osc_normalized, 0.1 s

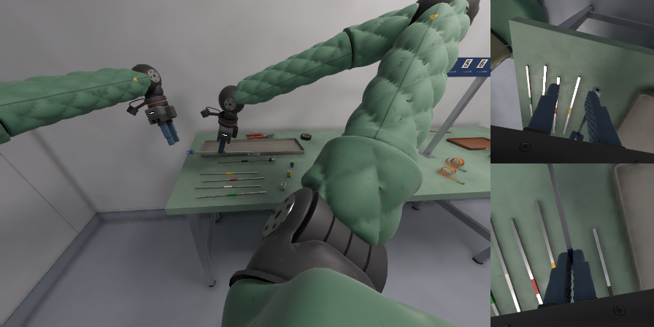R 469 -548 899, 28 4 -96, 49 -86 11, 5. L 601 -438 958, -33 5 -94, 48 -85 -21, 32. Camera 101 -85 1230, 40 -72 -56, -88 -48 0

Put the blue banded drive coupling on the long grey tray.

[0.013, -0.110, -0.005, 0.011, 0.007, 0.009, 1.00, -0.002, 0.022, 0.048, 0.000, 0.000, 0.000, 0.42]
